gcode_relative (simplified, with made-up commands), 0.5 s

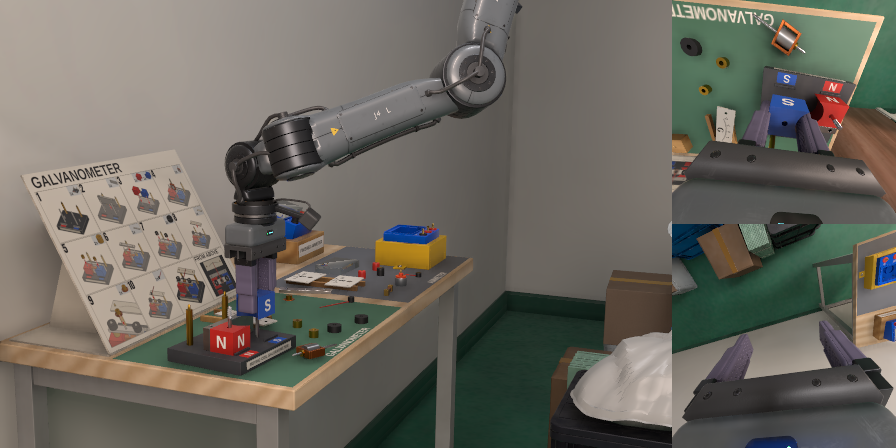R 392 -526 428, 0 0 -100, 0 100 0, 94. L 312 576 79, -1 0 -100, -1 100 0, 38. Base. Camera -483 1720 452, 49 -85 -18, -87 -50 1

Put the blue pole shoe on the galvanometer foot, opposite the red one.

T2 G91 G1 X-0.6 Y-0.4 Z-8.4 A0.0 B0.0 C0.0 S28.2
